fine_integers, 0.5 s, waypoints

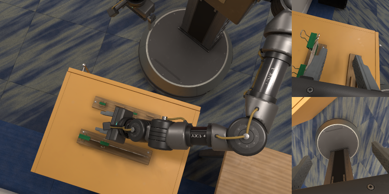R 300 -99 308, 0 0 -100, 0 -100 0, 110. L 640 30 186, 30 -67 -68, -92 -40 0, 48. Camera 636 225 1321, -14 -12 -98, -65 76 0
30013,-9893,30766,-31414,17,25,11000,64017,2969,18562,21242,-13848,9275,4802

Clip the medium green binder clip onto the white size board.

30039,-9888,30773,-31415,14,26,11000,58811,-3744,9709,21143,-13821,9391,4802
